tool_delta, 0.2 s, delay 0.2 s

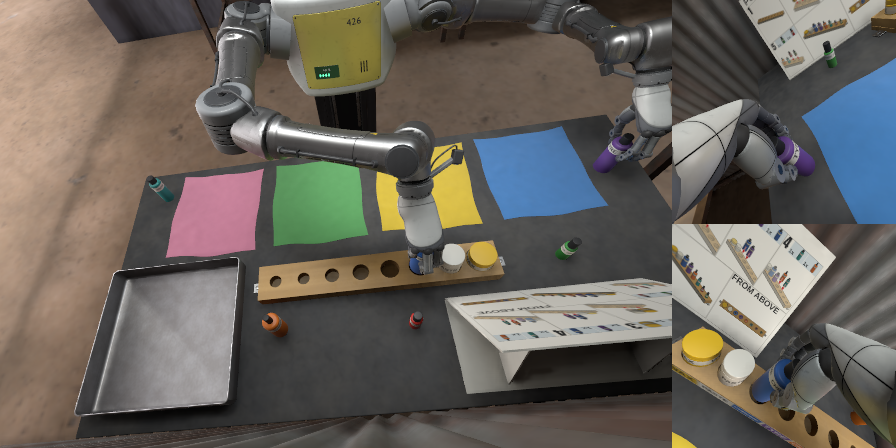R 106 641 287, 0 100 0, 12 0 -99, 39, tips 14 22 134, 26 77 135, 6 77 135, -12 46 60. L 609 683 551, 0 100 0, -16 0 99, 33, tips 14 -24 134, 26 -74 136, 7 -73 135, -11 -46 60. Base. Camera 759, -11 86 49, 99 12 0

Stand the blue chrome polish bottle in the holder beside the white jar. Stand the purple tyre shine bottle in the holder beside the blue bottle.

R500500502500500500485t501517496i499491498m501491497r500500500 L500500500500500500485t502482496i498510498m500508498r500501501 B500500500
